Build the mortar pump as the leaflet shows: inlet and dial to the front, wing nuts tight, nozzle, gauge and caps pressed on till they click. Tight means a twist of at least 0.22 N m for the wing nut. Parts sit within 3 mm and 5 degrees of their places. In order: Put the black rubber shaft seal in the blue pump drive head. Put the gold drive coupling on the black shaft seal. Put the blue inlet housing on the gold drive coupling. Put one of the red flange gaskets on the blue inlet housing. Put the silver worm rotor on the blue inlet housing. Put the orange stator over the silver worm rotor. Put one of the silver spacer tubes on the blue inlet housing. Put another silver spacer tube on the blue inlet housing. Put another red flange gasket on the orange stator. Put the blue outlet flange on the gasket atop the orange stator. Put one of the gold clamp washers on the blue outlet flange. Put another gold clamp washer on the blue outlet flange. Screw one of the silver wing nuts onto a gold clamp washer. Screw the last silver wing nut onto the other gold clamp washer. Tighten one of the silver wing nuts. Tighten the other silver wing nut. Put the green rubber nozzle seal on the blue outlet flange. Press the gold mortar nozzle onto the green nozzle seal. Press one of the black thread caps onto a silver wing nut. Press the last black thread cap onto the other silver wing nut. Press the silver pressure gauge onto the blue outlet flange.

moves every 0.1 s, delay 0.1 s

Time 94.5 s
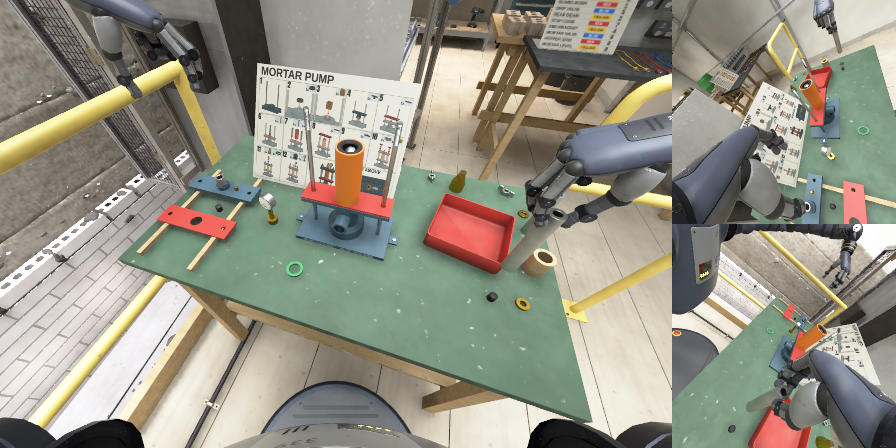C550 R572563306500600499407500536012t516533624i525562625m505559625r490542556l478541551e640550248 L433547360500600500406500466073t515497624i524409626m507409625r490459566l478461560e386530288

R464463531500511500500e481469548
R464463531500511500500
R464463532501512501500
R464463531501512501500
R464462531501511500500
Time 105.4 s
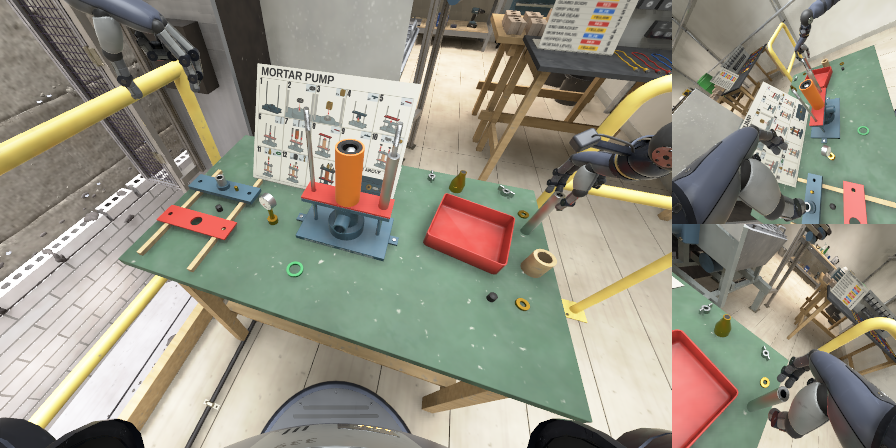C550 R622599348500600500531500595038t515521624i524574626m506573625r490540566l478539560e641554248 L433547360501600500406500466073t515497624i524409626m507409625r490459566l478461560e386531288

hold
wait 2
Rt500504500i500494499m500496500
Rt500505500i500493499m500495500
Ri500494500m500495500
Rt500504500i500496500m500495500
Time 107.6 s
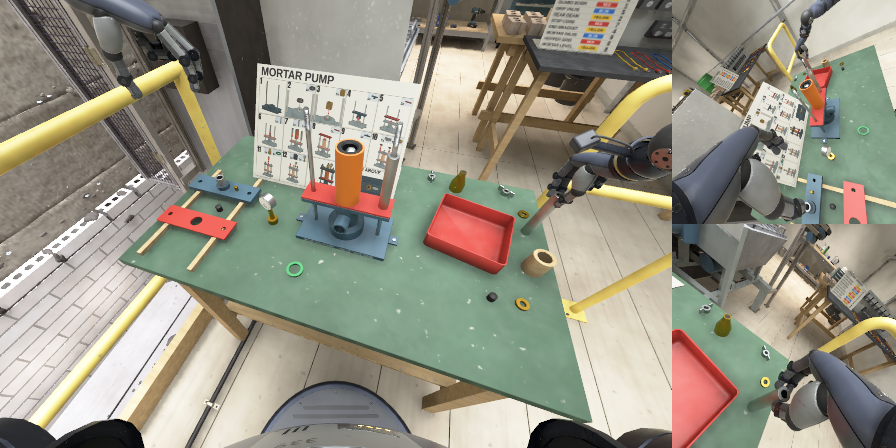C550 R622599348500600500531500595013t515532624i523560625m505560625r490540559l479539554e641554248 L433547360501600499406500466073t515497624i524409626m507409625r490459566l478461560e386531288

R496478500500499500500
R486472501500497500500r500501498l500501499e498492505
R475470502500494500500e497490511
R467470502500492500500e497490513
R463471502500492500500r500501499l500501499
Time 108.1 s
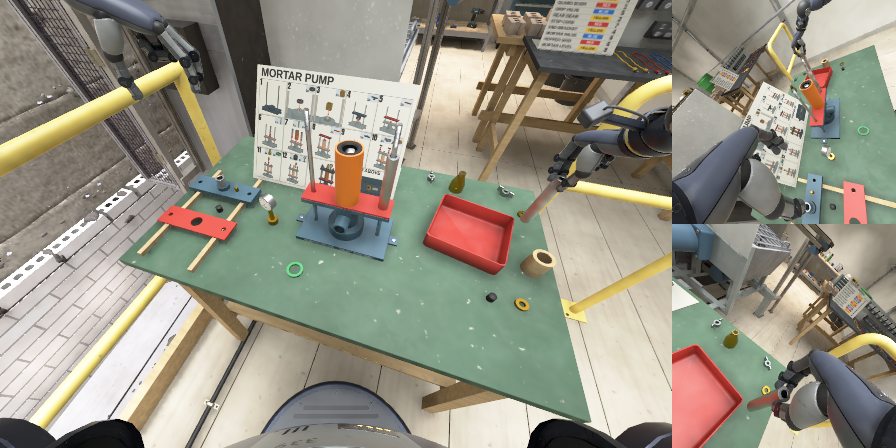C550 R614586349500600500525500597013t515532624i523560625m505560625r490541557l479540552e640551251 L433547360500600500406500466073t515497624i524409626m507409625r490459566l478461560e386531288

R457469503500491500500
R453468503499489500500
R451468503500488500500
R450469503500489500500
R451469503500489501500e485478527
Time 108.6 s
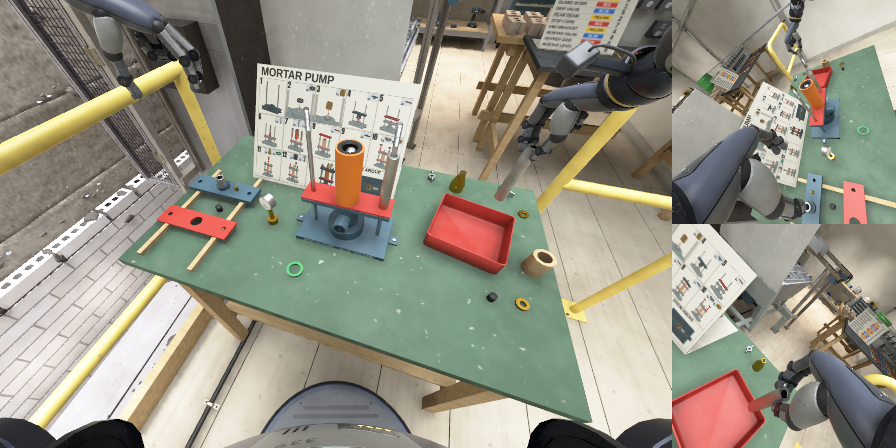C550 R590569350500600500505500600013t515532624i523560625m505560625r490542556l478541551e636544262 L433547360500600499406500466073t515497624i524409626m507409625r490459566l478461560e386531288

R451468503500489501500e483476526
R451468503500489500500e481477527
R451469503500489500500e478478528
R451469503500489500500e475477527
R451469503500488500500e473477525
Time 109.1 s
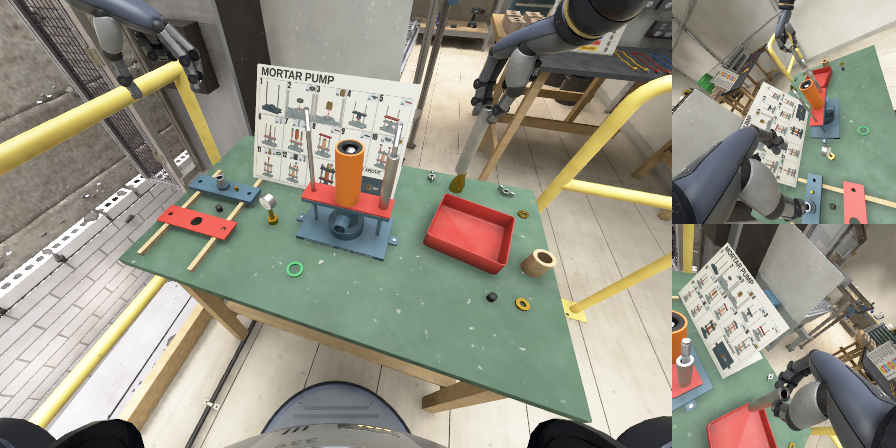C550 R562552352500600500484500599013t515532624i523560625m505560625r490542556l478541551e626532278 L433547360500600500406500466073t515497624i524409626m507409625r490459566l478461560e386531288

R451468503500488501500e470477524
R451469503500489501500t501520493r499501500l500501500
R450470503500489500500
R450471503500489500500
R448474503501488501500e461482519
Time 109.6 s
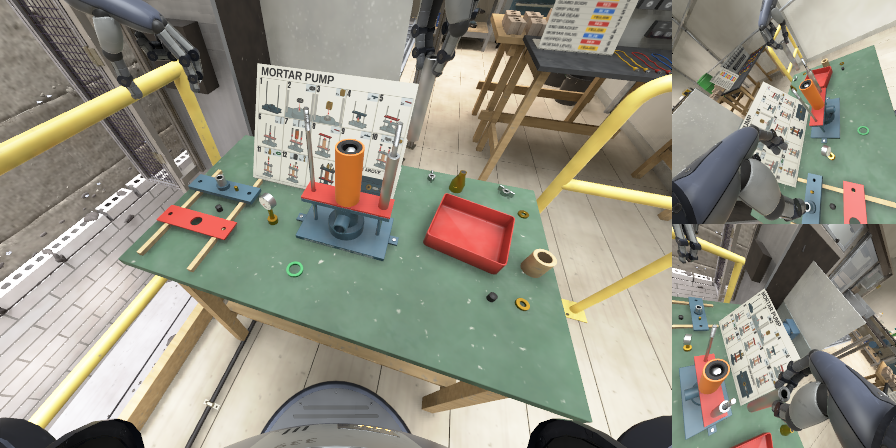C550 R535535354500600499463501593013t515532624i523560625m505560625r490543556l478542551e609520292 L433547360500600500406500466073t515497624i524409626m507409625r490459566l478461560e386531288

R447477503501488501500e459483516
R446479503501488500500e456485516
R445481503500488500500e453488515
R448483503500488500500e453491512
R452485503500489501500e456493508
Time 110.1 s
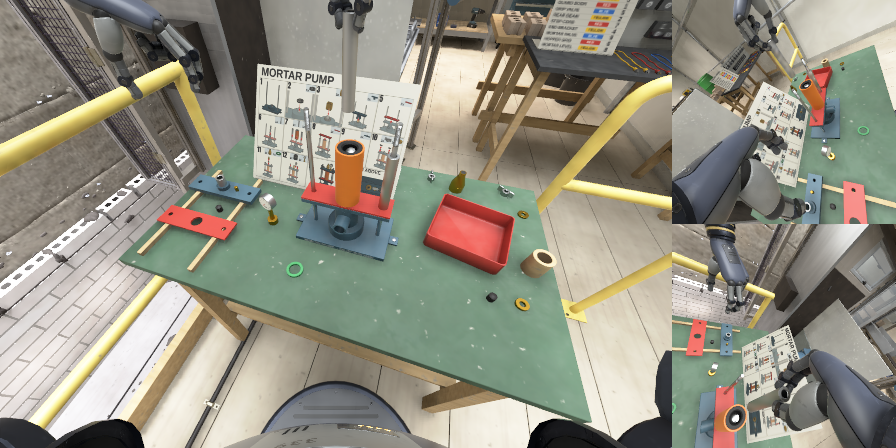C550 R505523356500600499442501582013t515532624i523560625m505560625r490543556l478542551e585511301 L433547360500600500406500466073t515497624i524409626m507409625r490459566l478461560e386531288

R464491502501492501500
R477496501501494501500
R489499501
hold
hold
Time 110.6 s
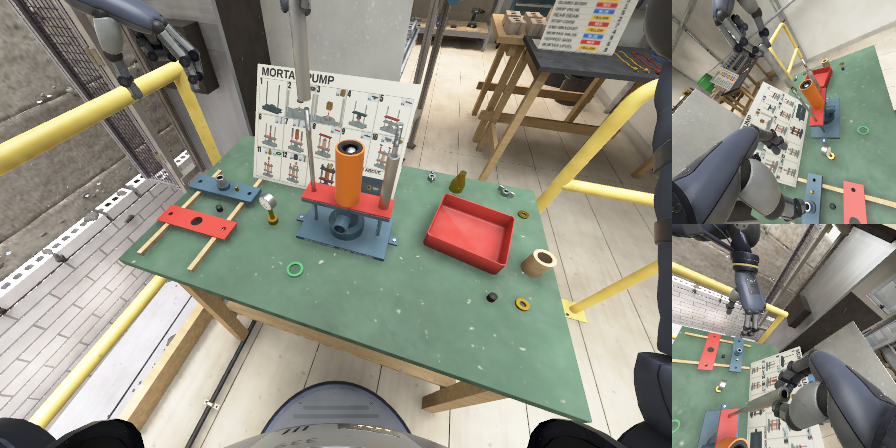C550 R490520357500600500433500574013t515532624i523560625m505560625r490543556l478542551e568509304 L433547360501600500406500466073t515497624i524409626m507409625r490459566l478461560e386531288

hold
hold
hold
R500505499
R500511499500500499500
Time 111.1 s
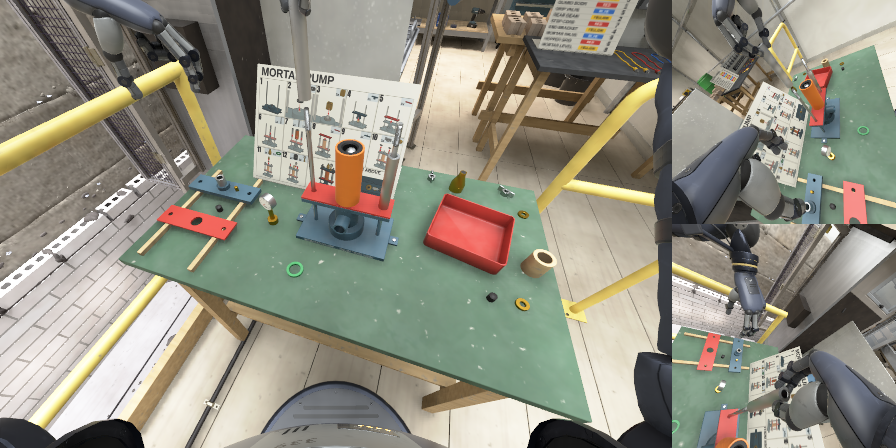C550 R490520357499600500433499575013t515532624i523560625m505560625r490543556l478542551e569509304 L433547360501600499406500466073t515497624i524409626m507409625r490459566l478461560e386531288

R500511500
R500508500
R500507499
R500507499
hold
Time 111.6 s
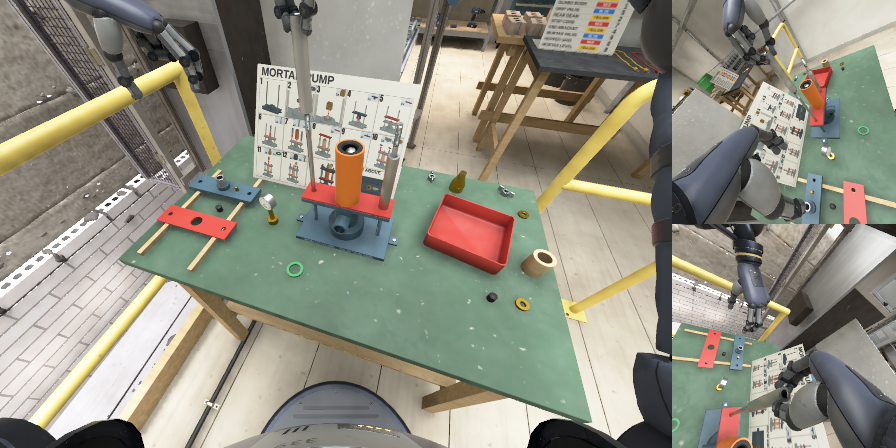C550 R490526357500600500433500574013t515532624i523560625m505560625r490543556l478542551e571511305 L433547360501600499406500466073t515497624i524409626m507409625r490459566l478461560e386531288

hold
hold
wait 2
R500510500
R500521500
R501527500e512510503
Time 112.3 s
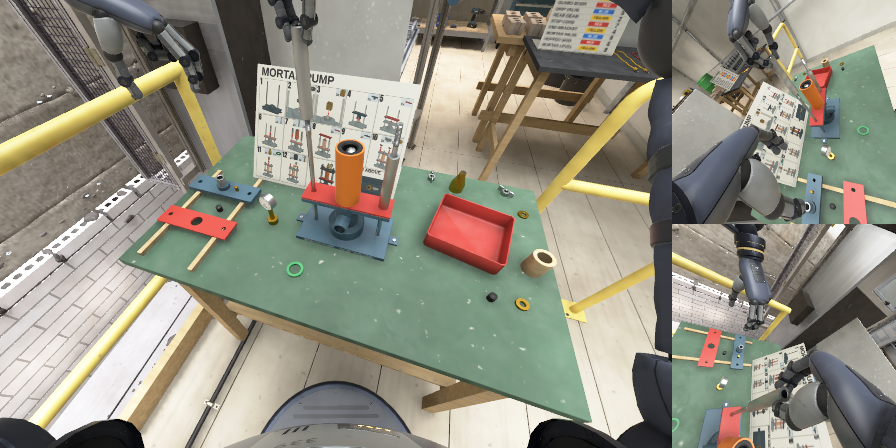C550 R490528357500600500433500575013t515532624i523560625m505560625r490543556l478542551e572513306 L433547360501600500406500466073t515497624i524409626m507409625r490459566l478461560e386531288

R501528500e511510503
R500527500e510511503
R499527500
R500527500
R500528500
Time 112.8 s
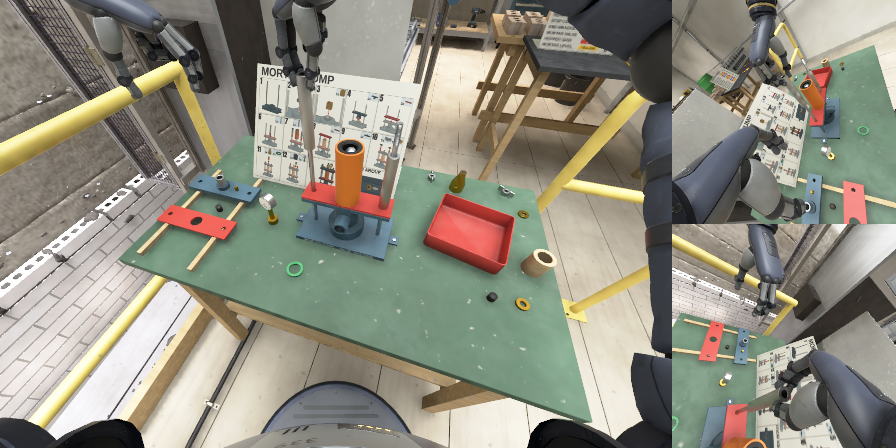C550 R490544357500600500433500574013t515532624i523560625m505560625r490543556l478542551e577518308 L433547360501600499406500466073t515497624i524409626m507409625r490459566l478461560e386531288

R501528499
R501527499
R500527500e507510502
R500527500e506509502
R500527500e505511503
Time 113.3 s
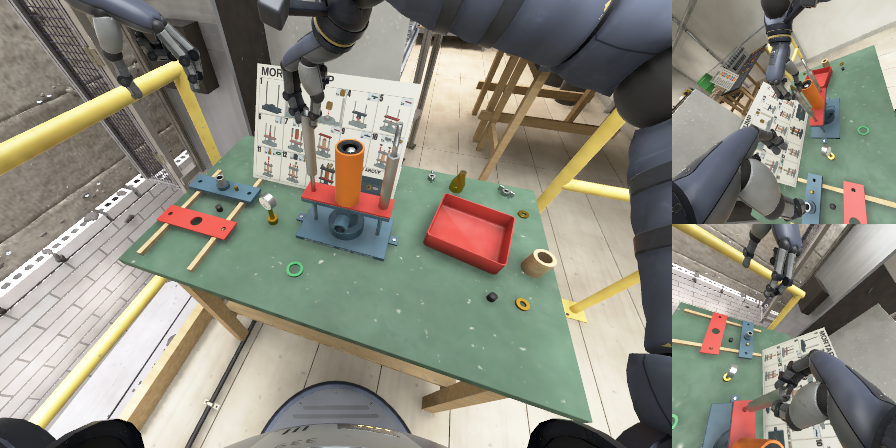C550 R490560357500600500433500574013t515532624i523560625m505560625r490543556l478542551e581525310 L433547360501600500406500466073t515497624i524409626m507409625r490459566l478461560e386531288

R500526500e504511503
R500519500
R500512499
R500506499
hold
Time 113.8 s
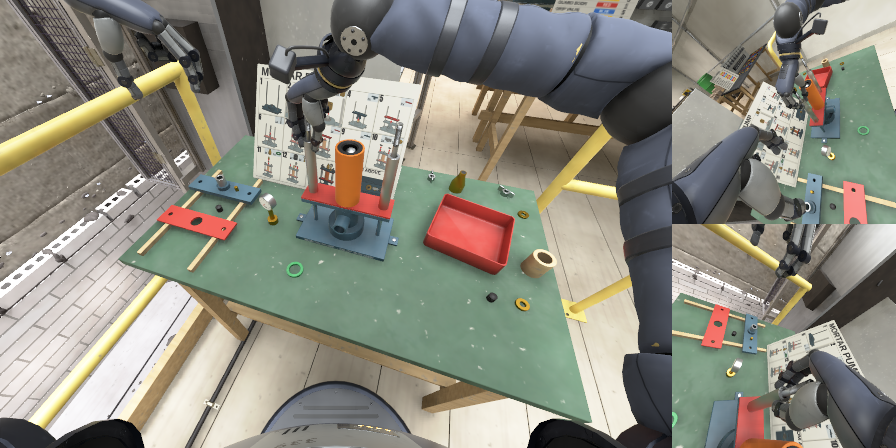C550 R490571357500600500433500575013t515532624i524560625m505560625r490543556l478542551e582530312 L433547360501600499406500466073t515497624i524409626m507409625r490459566l478461560e386531287

hold
R500499500t500515495i499491497m500492497 L497510499500496500500t500498500i500502500m500502500
Rt500505499i500497499m500497499 L494522498500491500500t500493500m499504500
R499498500t500499500i500501500m500501500 L489535497501486500500t500498500m500502500
R500496500t500498500i499503500m500502500 L486544496501482500500t500492500i500504500m500504500r500500499l501500499
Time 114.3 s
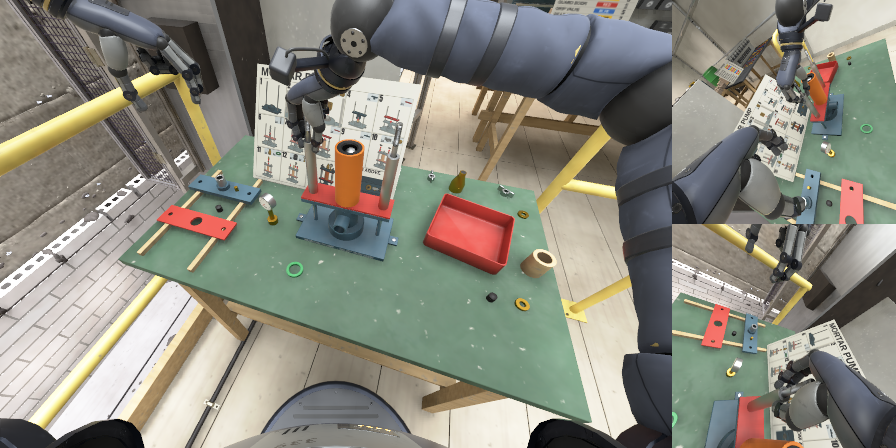C550 R490571357500600500433500575014t514531624i524560625m505560625r490543556l478542551e582531312 L432552360500600499408500460068t516495624i524411626m507411625r490459566l478461560e383533285

R500487499t500497500i499504500m500503500 L485549496500480500500t499502500i500501500m500499500r500501500l501500500
R500476499t500497500i500504500m500504500 L486551496500480500500i500499500
R500462500t501491500i500510500m500510500r500499502l501498502 L486552495500480500500r500500501e484516474
R501454499t501493500m501509500r500498506l501497504 L485552495500479500500t500502500
R504460497r500499504l500499504 L484550496501479500500
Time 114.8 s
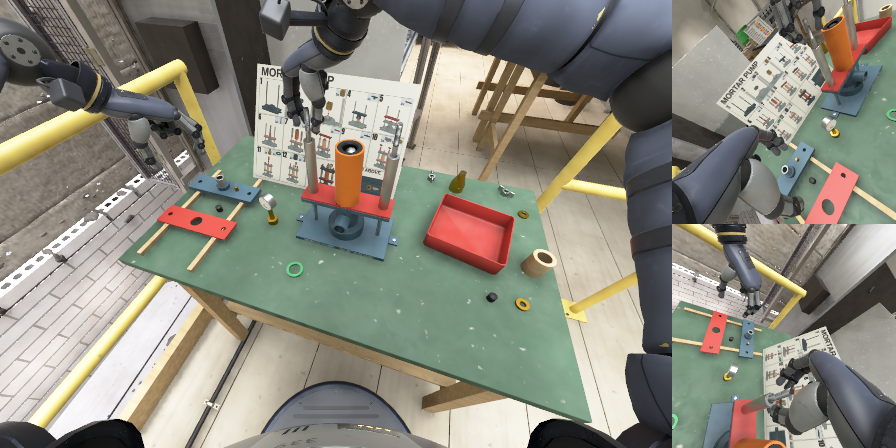C550 R490561357500600500433500574026t514526625i524567625m505567626r490542557l478541551e581526311 L424579358500600500429500430067t515494625i524412626m506412625r490460566l479461559e372544272

R510472495l500499503e505486492 L485551496501480500500
R524485489500501500500t500499500r500500502 L487549496500481500500
R538493482500502500500l501500502 L489543496500482500500
R548496477500502501500r500500502l501500502 L491532497500486501500
R553496473500503501500r500500502e549504475 L494521498500491501500
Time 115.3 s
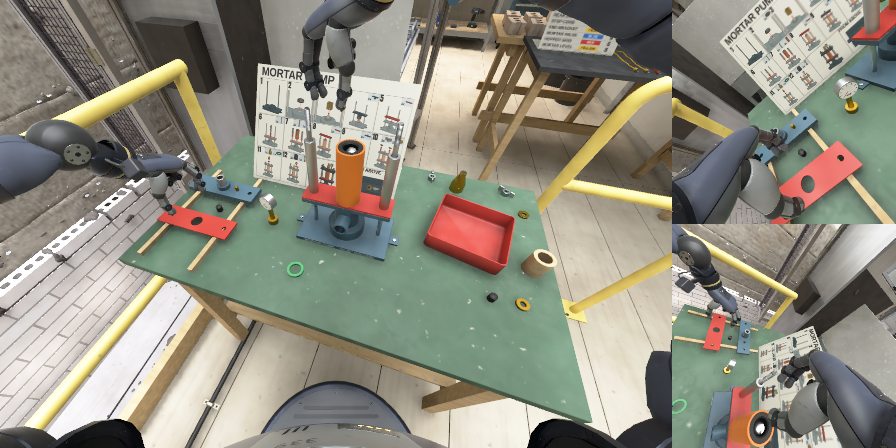C550 R503547350500600501435500576037t515521624i523573625m506573626r490541562l478539557e589521305 L416608355500600500463500407068t515495625i524411626m506411625r490460566l479461560e368551263

R554497472500503500500r500500502l500500502e549505470 L497511499
R554498472r500500502e545508469 L499503499501499500500
R554498473499502499500l500500502
R554500473499503500500r500499501 L500500500500500500500
R554501472499503500500
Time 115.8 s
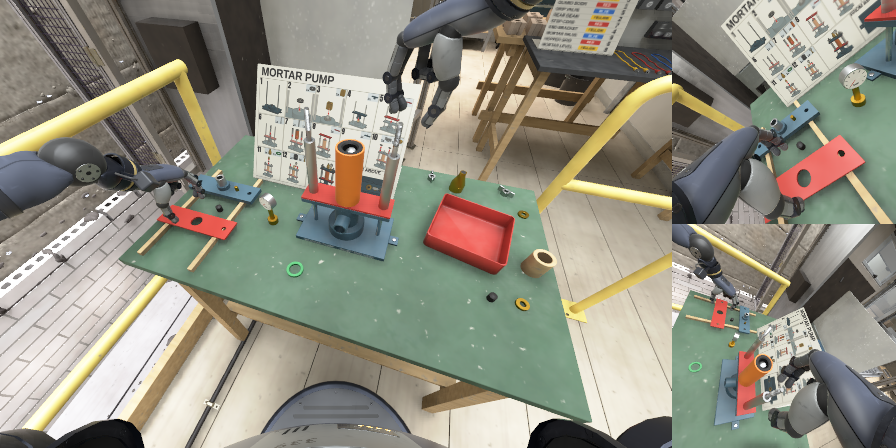C550 R532545335499600501439499579037t515521624i523573625m506573626r490541565l478539559e615525289 L414612355500600501468501405068t515495625i524411626m506411625r490460566l479461560e368553263

R554502473
R554502473499502499500e532520455
R554502473499503499500e528520453
R551501474
R547501476499502500500
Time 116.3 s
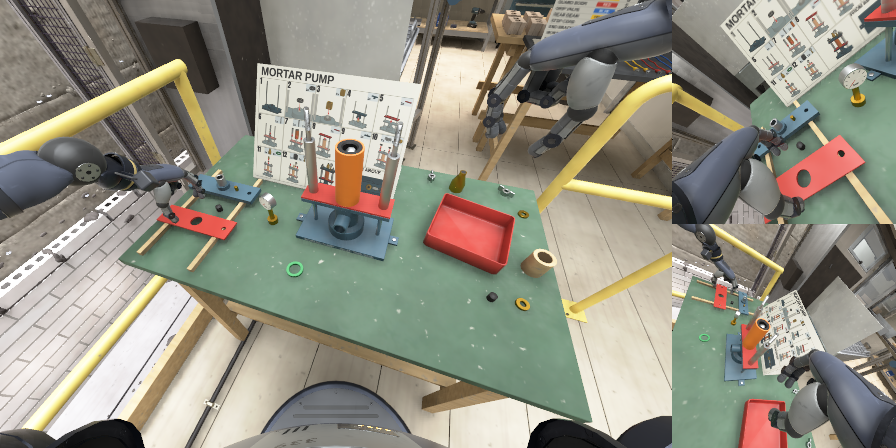C550 R559546322499600501442499582037t515521624i523573625m506573626r490540566l478539560e634537265 L414612355500600500468500405068t515495625i524411626m506411625r490460566l479461560e368553263

R536501482
R523501489
R511500495
hold
hold
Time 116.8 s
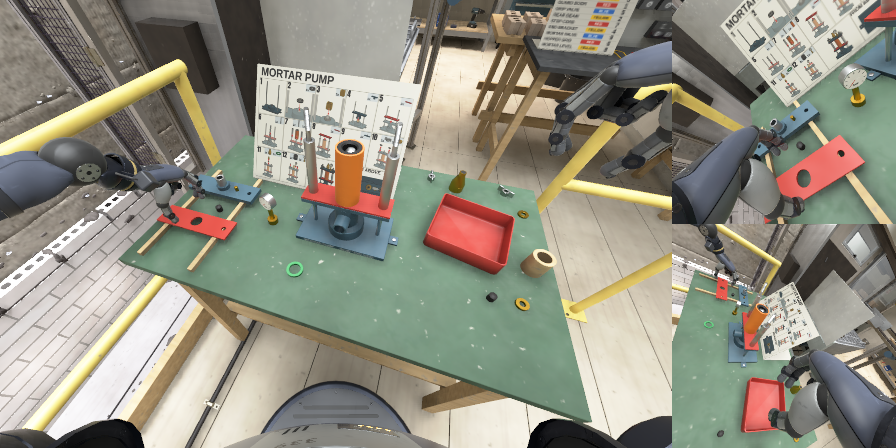C550 R576547313499600500444499583037t515521624i523573625m506573626r490540566l478539560e639545251 L414612355500600501468500405068t515495625i524411626m506411625r490460566l479461560e368553263

hold
R500500500 L500510499
L500521498
L500524498499499500500
L500521499e502502504
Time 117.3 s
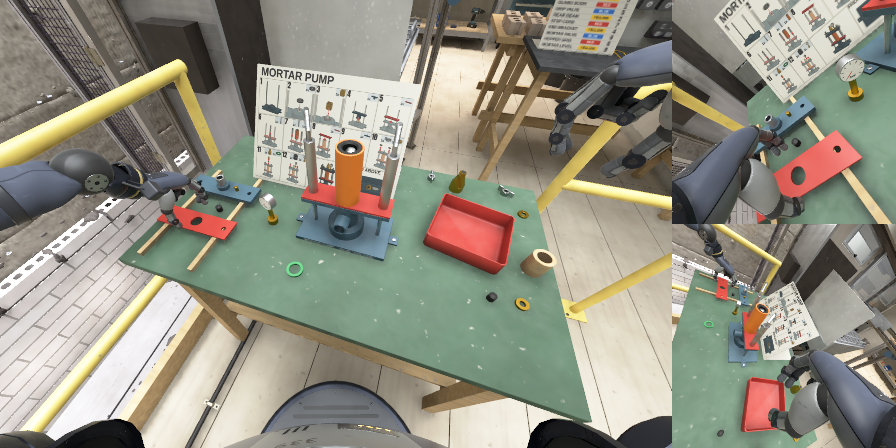C550 R576547313499600500444500583037t515521624i523573625m506573626r490540566l478539560e639545251 L414618355500600500468500405068t515495625i524411626m506411625r490460566l479461560e368554263

L500516499e501500503
L500511500
L501506500
hold
hold
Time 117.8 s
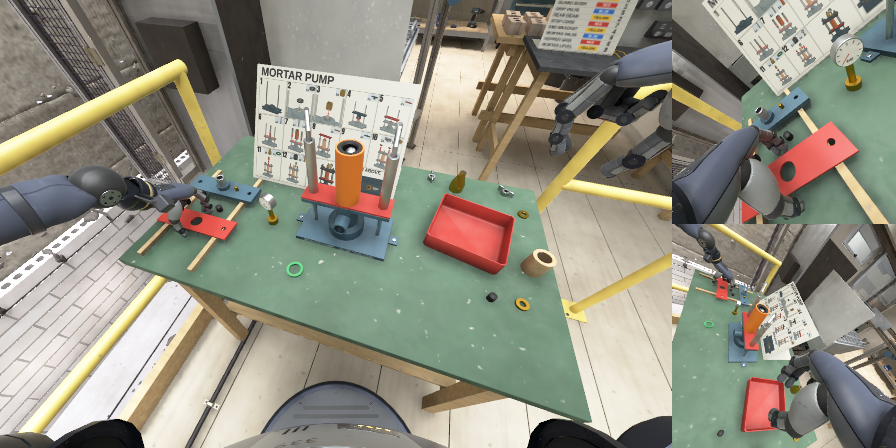C550 R576547313500600500444500583037t515521624i523573625m506573626r490540566l478539560e639545251 L414624354500600500469500405068t515495625i524411626m506411625r490460566l479461560e368555265

hold
Lt500496500i500504500m500505501
hold
Lt500496500i500504500m500505500
Lt500496500i500504500m500505500
Lt500496500i500504500m500505500
Lt500496500i500504500m500505500
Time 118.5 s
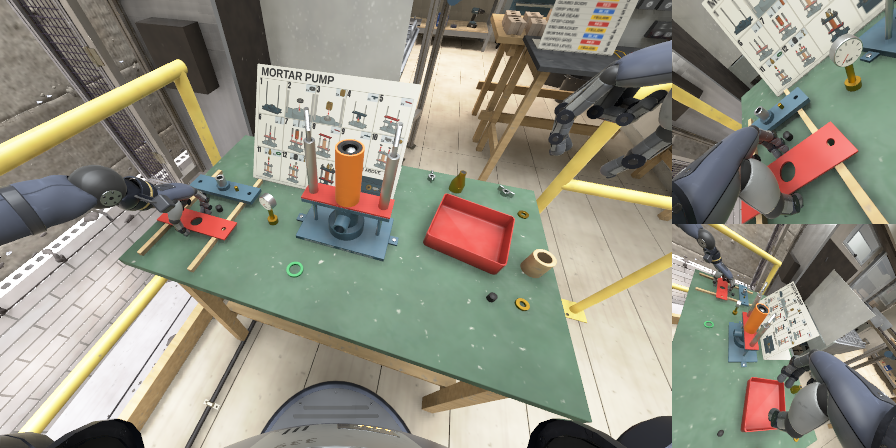C550 R576547313500600500444500583037t515521624i523573625m506573626r490540566l478539560e639545251 L414624354500600500469500405060t515491625i524416626m506417626r490460566l479461560e368555265

Lt500496500i500505500m500499500
Lt500501500i500505500
Lt500497500i500501500m500503499
Lt501487498i499505499m500508498r500500498l500500498
Lt501478497i499509499m500512498r500500497
Lt501476496i499511498m500512497r500500497l501500497
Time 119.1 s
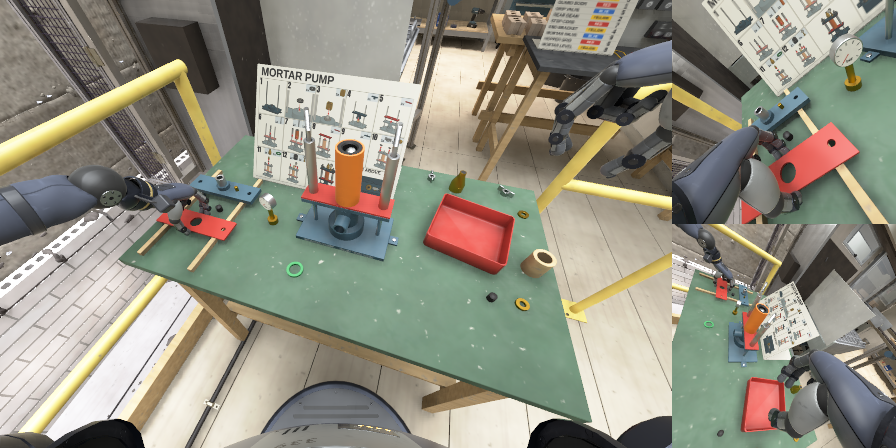C550 R576547313499600500444500583037t515521624i523573625m506573626r490540566l478539560e639545251 L414624354500600500469500405052t515487624i523420625m506421625r490460565l479461558e368555265

Lt501476496i499513498m500513497r500500497
L500494500r500500497l501500497
L500483500r500500497
L507471500r500500497l500500498
L518462499r500500497l500500498
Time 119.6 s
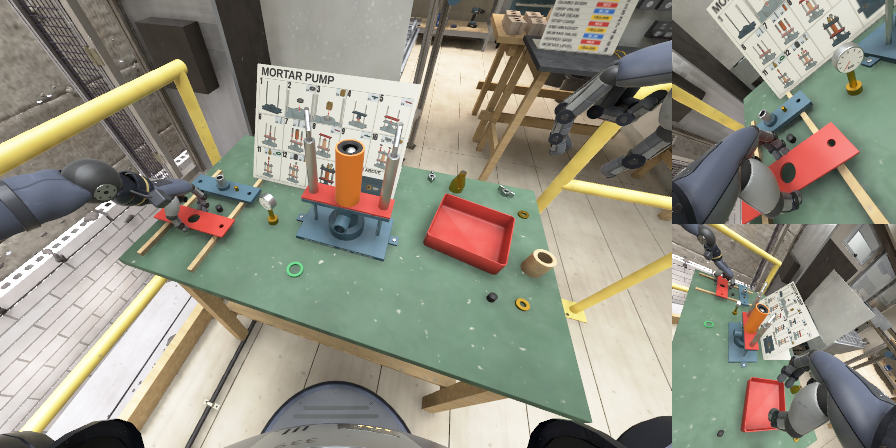C550 R576547313500600500444500583037t515521624i523573625m506573626r490540566l478539560e639545251 L415620354500600500469500405051t515487624i523421625m507421625r490460560l480461555e368554264

L526456499
L530452499e505485511
L532450498r499499498l500499499e507482514
L533450498e509482517
L533451499e511481519
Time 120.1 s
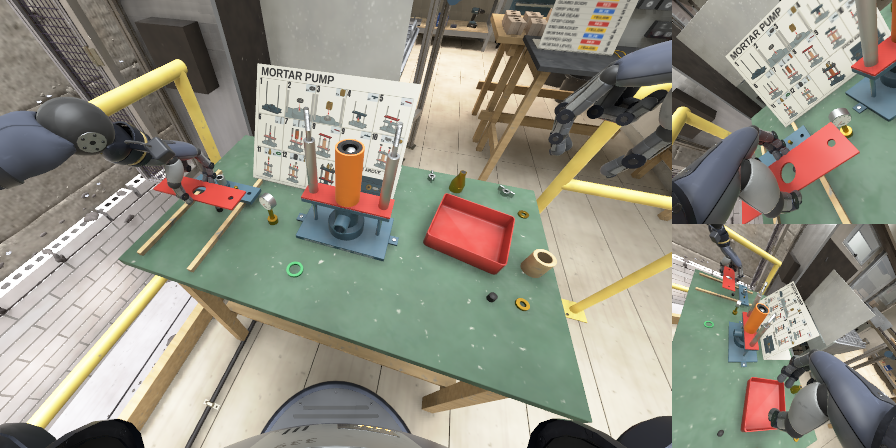C550 R576547313500600500444500583037t515521624i523573625m506573626r490540566l478539560e639545251 L430594354500600500469500405050t515487624i523422625m507421625r490460557l479460552e370547268

L533451499r500498499l500499499e513477519
L532450498e515476519
L532450498e517473518
L533451499
L533451499
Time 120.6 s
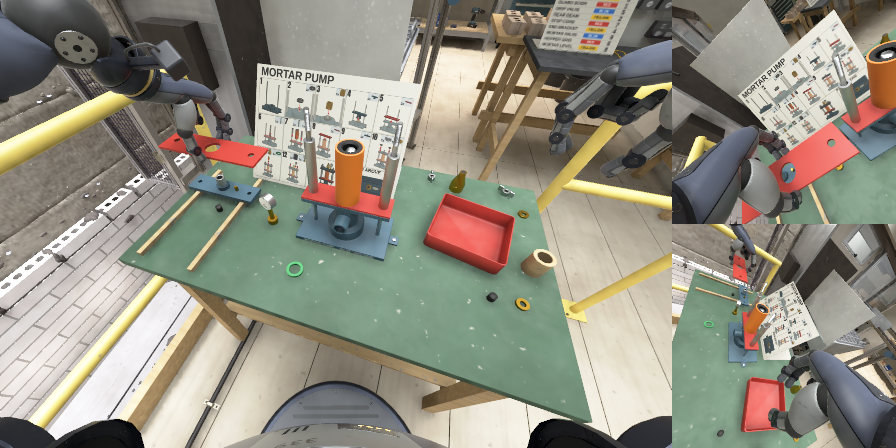C550 R576547313500600500444500583037t515521624i523573625m506573626r490540566l478539560e639545251 L448567353500600500469500405050t515487624i523422625m507421625r490458556l478459551e378535278

L536455498
L542461498
L549473498e533473520
L555486498e536476520
L558496498501500499500e539481521
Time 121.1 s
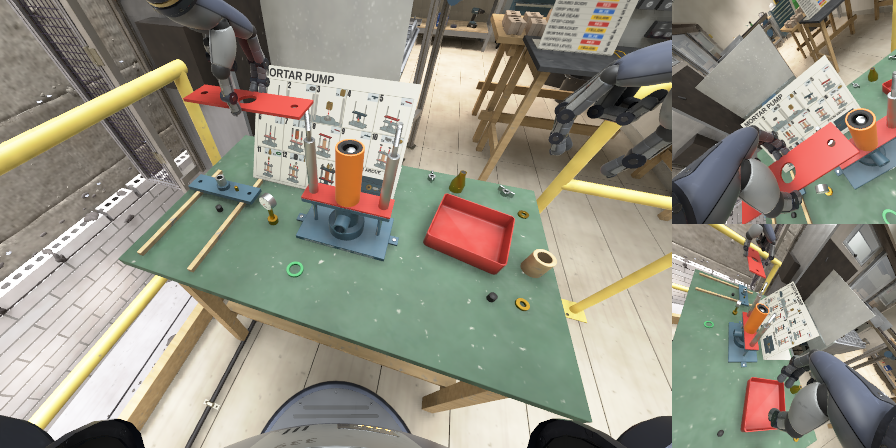C550 R576547313500600500444500583037t515521624i523573625m506573626r490540566l478539560e639545251 L471547352499600500469499405050t515487624i523422625m507421625r490458556l478459551e393520289

L558499498e541484520
L556500498e542486518
L554501497e543489516
L545501498e537492512
L531500499
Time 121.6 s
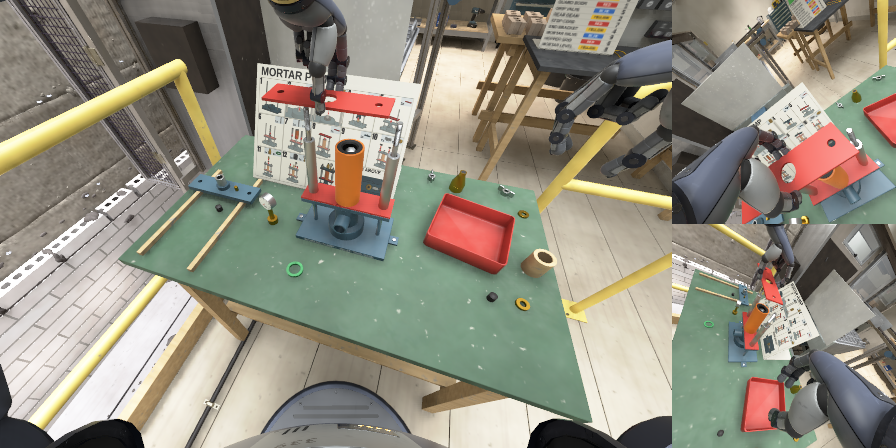C550 R576547313500600500444500583037t515521624i523573625m506573626r490540566l478539560e639545251 L500547351500600500469500405050t515487624i523422625m507421625r490458556l478459551e416511300

L516499499
L505499499
L500500500
Lt503475495i500511498m499513497r500499499l500499500
hold
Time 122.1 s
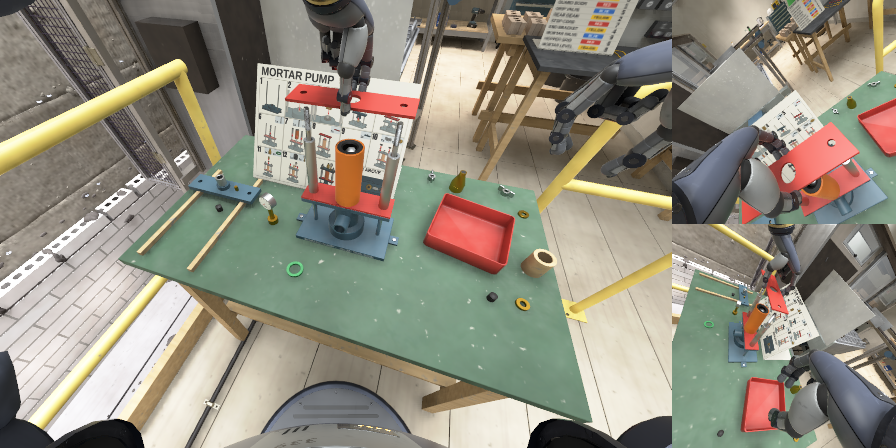C550 R576547313500600500444500583037t515521624i523573625m506573626r490540566l478539560e639545251 L509547350500600501469501405050t515487624i523422625m507421625r490458556l478459551e424509302

L500504501
L501511503500500501500
L501514503
L501511501500500501500t500476496i499512499
L500507500
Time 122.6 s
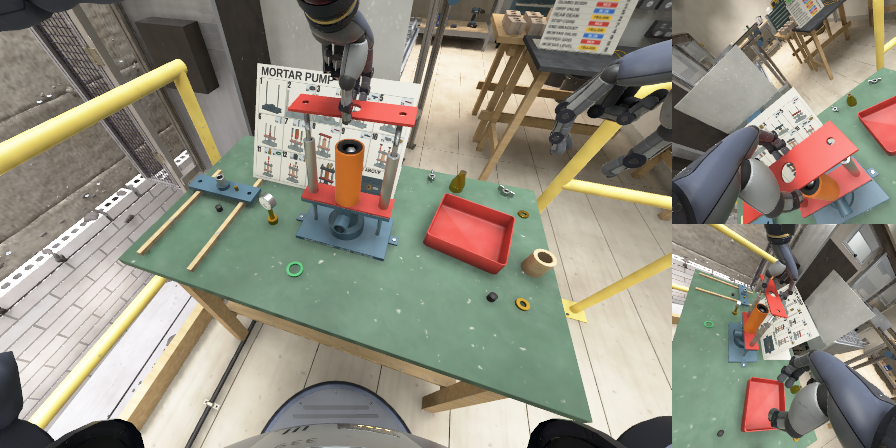C550 R576547313499600500444500583037t515521624i523573625m506573626r490540566l478539560e639545251 L509551351499600500469500405050t516487624i524421625m506421625r490457556l478458551e424511303

L500505499
L499506500
L499506500
L500504500
L500502500
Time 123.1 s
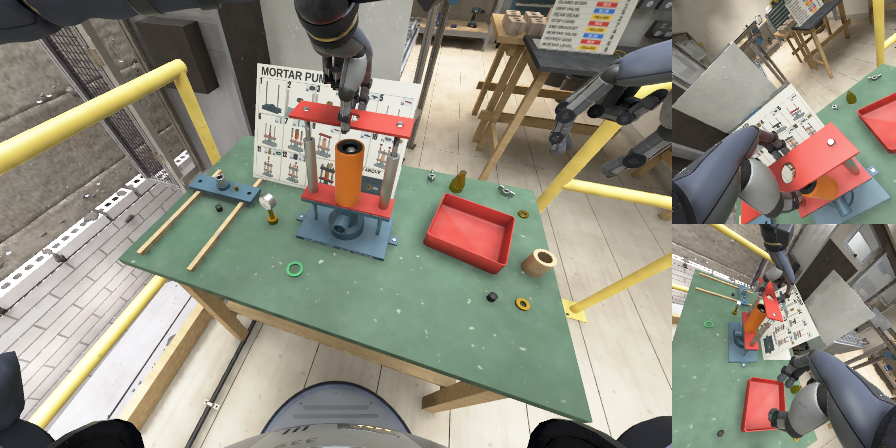C550 R576547313499600500444500583037t515521624i523573625m506573626r490540566l478539560e639545251 L509555351499600501469500405050t515487624i524422625m506422625r490457556l478458551e424512304

hold
hold
hold
L500506500
L500513500
L500516499500500499500e497503501
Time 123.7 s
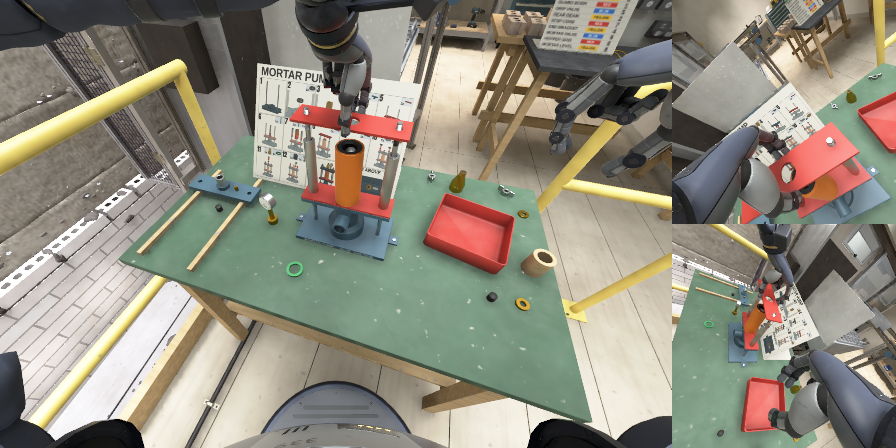C550 R576547313499600500444500583037t515521624i523573625m506573626r490540566l478539560e639545251 L509556351499600501469500405050t515487624i524422625m506422625r490457556l478458551e424513304

L499515499
L499514500
L500515500
L501512500
L500509499
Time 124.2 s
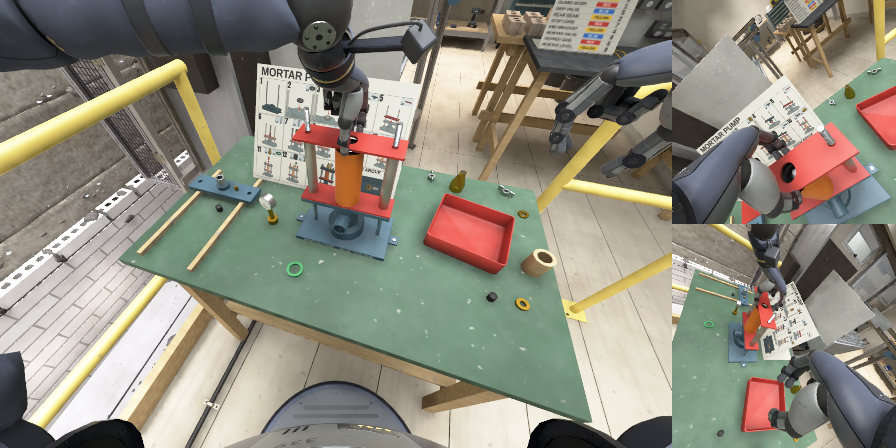C550 R576547313499600500444500583037t515521624i523573625m506573626r490540566l478539560e639545251 L509565351500600501469501405050t515487624i524422625m506422625r490457556l478458551e423516306

L500504499
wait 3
Lt501487499i499506500m500506499
Lt500499500i500499500m500501500
L500499500t500501500i500499500m500499500
L500497500t500502500i500497500m500497500
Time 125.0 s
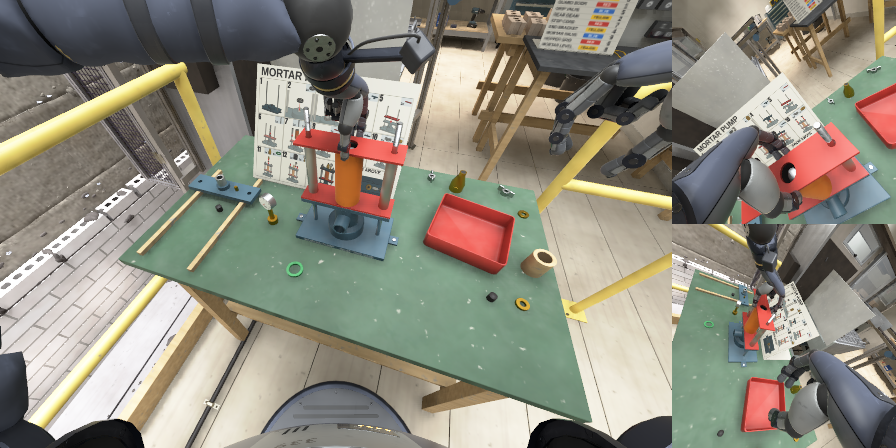C550 R576547313499600500444500583037t515521624i523573625m506573626r490540566l478539560e639545251 L509567351500600501469500405052t515488625i524421626m506421625r490457556l478458551e423517306

L499490500t500503500i500496500m500496500
L497483501t500507500i500493500m500493500r500501502l500501501
L488486504i500493500m500493500r500504503l501502505
L477492508r500502506l500501503
L467496513t500501500r500501504l501501505e475504492
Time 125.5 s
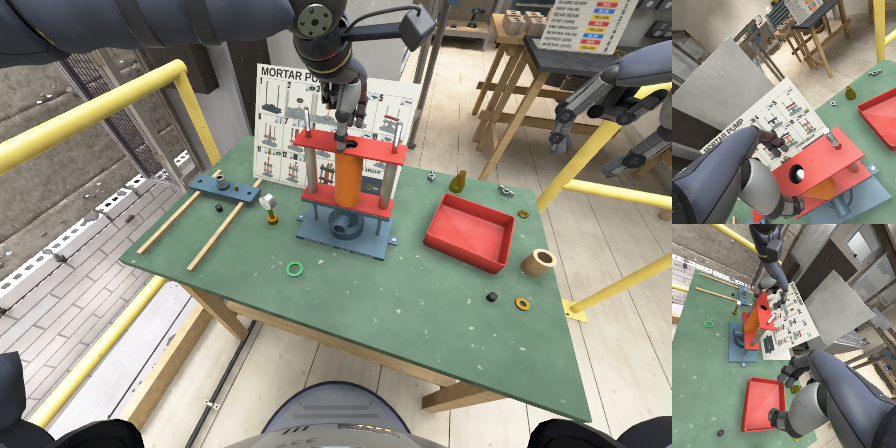C550 R576547313499600500444500583037t515521624i523573625m506573626r490540566l478539560e639545251 L507562352500600501469501405067t515495625i524413626m506413625r490459557l478459553e421516305

L461499515r500500503l501501504e472506490
L456501517r500500502e469510489
L453504518r500500502l500500502e468514489
L452512518r500500502e469517489
L453521518r500500502l500500501e471520490
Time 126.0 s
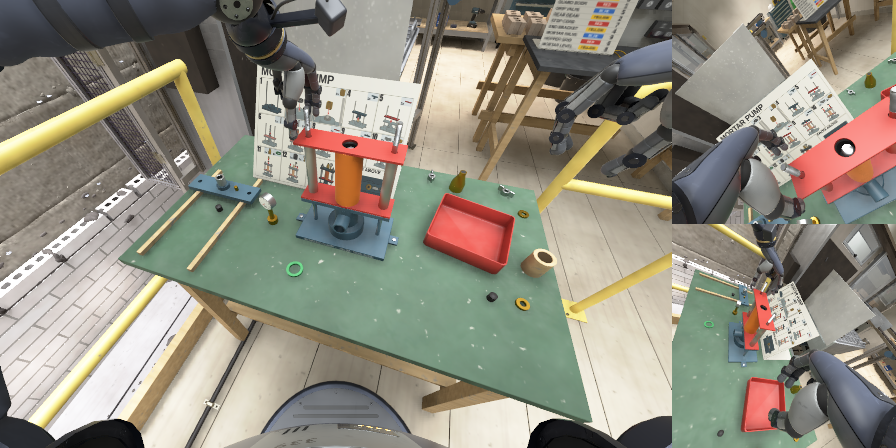C550 R576547313499600500444500583037t515521624i523573625m506573626r490540566l478539560e639545251 L485561361500600501469501405070t515496625i524411626m506411625r490460563l479461558e405520300

L455528518r500500502e473522490
L457531517e476522490
L457533517500500500500e478523490
L458533517e481521490
L458533516e484520491
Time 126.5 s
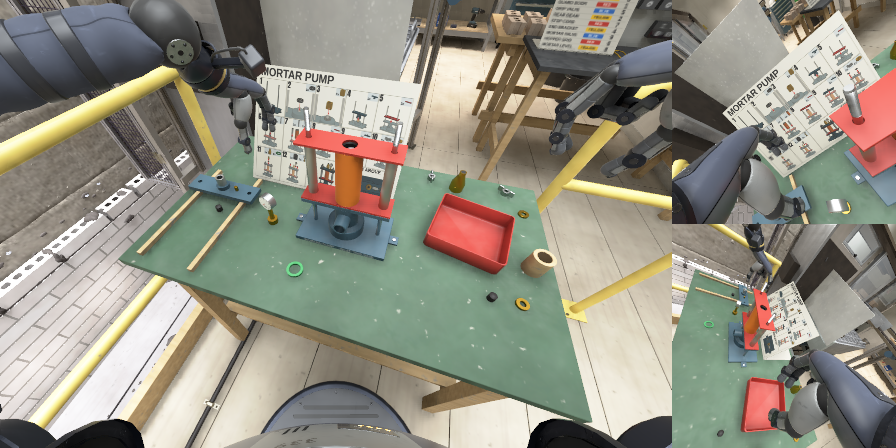C550 R576547313499600500444500583037t515521624i523573625m506573626r490540566l478539560e639545251 L463575369500600500469500405070t515496625i524411626m506411625r490460566l479461559e391532294

L457532516e486520492
L457532516e488520493
L458532516e490517493
L461531515
L465528514
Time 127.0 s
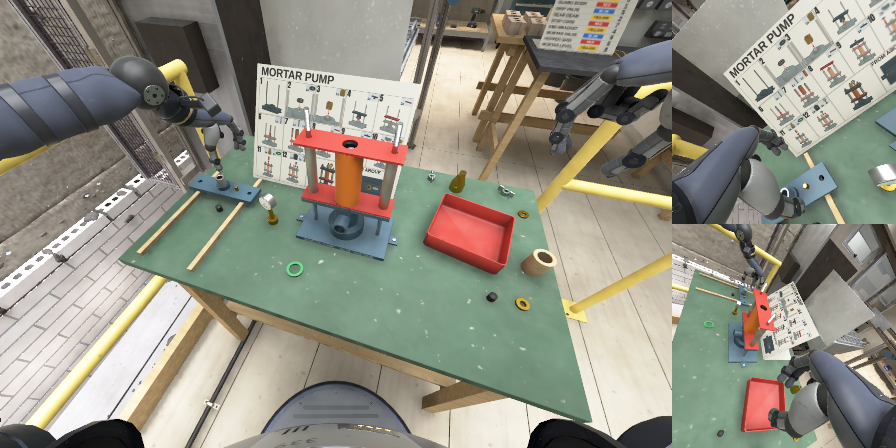C550 R576547313499600500444500583037t515521624i523573625m506573626r490540566l478539560e639545251 L437595379500600500468500405070t515496625i524411626m506411625r490460566l479461559e384543290

L474520511
L483513507
L492506503
hold
L500499500
